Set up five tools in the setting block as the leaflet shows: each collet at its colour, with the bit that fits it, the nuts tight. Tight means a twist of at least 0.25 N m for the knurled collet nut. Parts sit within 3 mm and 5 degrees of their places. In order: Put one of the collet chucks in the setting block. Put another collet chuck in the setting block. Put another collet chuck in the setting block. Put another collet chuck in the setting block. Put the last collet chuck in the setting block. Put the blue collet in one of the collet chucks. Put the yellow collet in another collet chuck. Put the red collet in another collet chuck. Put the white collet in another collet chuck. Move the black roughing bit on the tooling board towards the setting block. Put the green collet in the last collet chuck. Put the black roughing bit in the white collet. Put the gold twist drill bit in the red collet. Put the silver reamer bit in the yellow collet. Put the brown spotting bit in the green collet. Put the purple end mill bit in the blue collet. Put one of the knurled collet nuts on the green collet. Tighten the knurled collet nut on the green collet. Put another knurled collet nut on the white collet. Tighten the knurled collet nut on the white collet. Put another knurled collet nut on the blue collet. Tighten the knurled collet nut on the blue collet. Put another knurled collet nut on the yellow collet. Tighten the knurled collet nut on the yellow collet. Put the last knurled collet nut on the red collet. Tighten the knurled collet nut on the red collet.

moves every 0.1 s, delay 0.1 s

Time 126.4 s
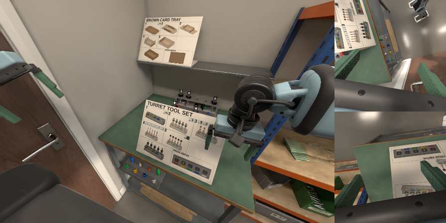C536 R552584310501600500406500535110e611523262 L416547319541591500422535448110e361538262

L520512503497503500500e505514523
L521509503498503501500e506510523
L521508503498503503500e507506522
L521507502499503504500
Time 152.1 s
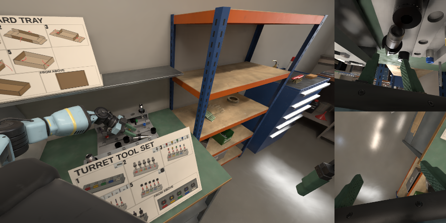C536 R594577271500600500413500550110e643553220 L454633377570571512483500599041e386564305

L499529500
L499525501
L500517500
L500507500500500500460
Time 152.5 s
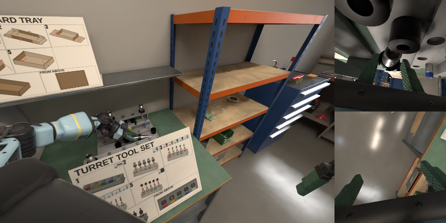C536 R594577271500600500413500550110e643553220 L454644377570571513483500598041e389570306

hold
hold
hold
L499498500
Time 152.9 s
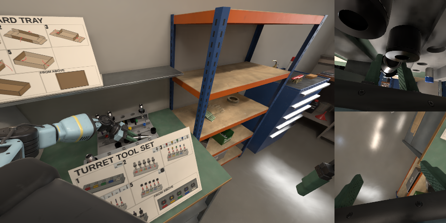C536 R594577271500600500413500550110e643553220 L454646377570571513483500598029e390571307

L499488500
L500475499
L504462494
L505457485500501501500
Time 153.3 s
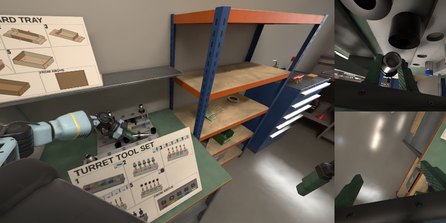C536 R594577271500600500413500550110e643553219 L454639376569571513482500598029e388568306

L508457472499509507500
L510461462499519513500
L510471460500529517500
L507482463502535519500
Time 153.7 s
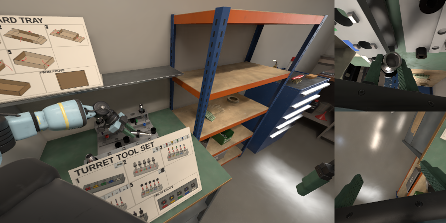C536 R594577271500600500413500550110e643553220 L458622364559581500502499600029e382558303

L504488470505538519500e515489516
L502490477507539517500e516489516
L500490484509540514500e515491514
L498490489510540512500e513493511
